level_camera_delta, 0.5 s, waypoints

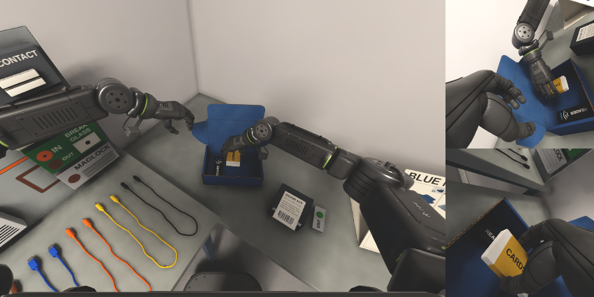R 45 551 421, 1 98 17, -100 0 6, 49, tips 13 9 104, 18 71 105, 3 71 105, -10 66 102, -23 67 92. L -125 372 389, 13 97 20, -93 19 -32, 29, tips 12 -18 104, 18 -60 105, 3 -60 105, -11 -61 102, -23 -63 92. Base. Head 0 50. Camera 665, 0 77 64, 100 0 0

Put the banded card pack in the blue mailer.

R504584500500500500485t501518498i500490499m500494499r500497500l500500500 L500500500500500500501t500500500i500499500m500500500r500500500l500500500 B500500500
